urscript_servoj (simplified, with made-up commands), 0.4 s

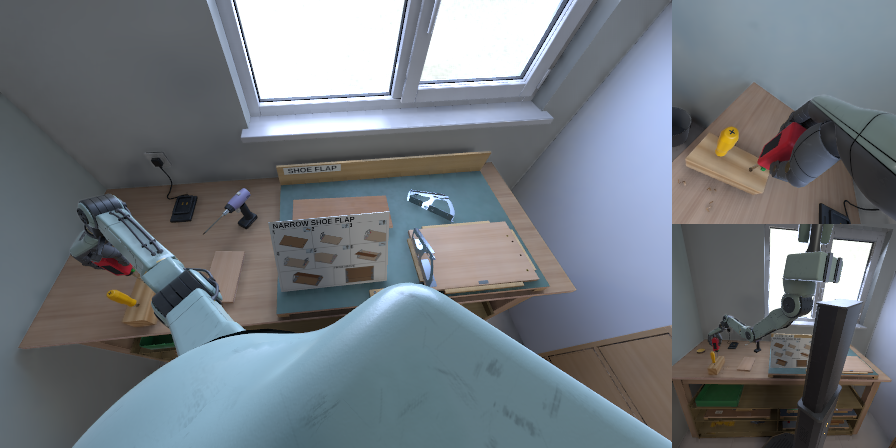R joints 0 47 53 25 -71 -43, 828 98 224, 1 1 -100, 75 66 1, 36, tips 19 27 148, 30 81 150, 8 83 149, -14 52 67. Torso joints 824. Base. Head -52 55. Camera 75 -56 933, 35 -45 -82, -79 -62 0
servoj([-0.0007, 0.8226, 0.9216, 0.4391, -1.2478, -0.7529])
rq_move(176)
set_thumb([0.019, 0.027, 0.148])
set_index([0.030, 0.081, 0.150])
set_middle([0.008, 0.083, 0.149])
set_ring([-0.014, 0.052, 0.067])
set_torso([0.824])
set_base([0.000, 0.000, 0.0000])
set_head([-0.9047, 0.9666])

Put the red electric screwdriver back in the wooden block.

servoj([-0.0009, 0.8154, 0.8447, 0.4532, -1.1708, -0.7924])
rq_move(210)
set_thumb([0.023, 0.065, 0.135])
set_index([0.029, 0.063, 0.144])
set_middle([0.007, 0.064, 0.142])
set_ring([-0.013, 0.052, 0.067])
set_base([0.000, 0.000, -0.0003])
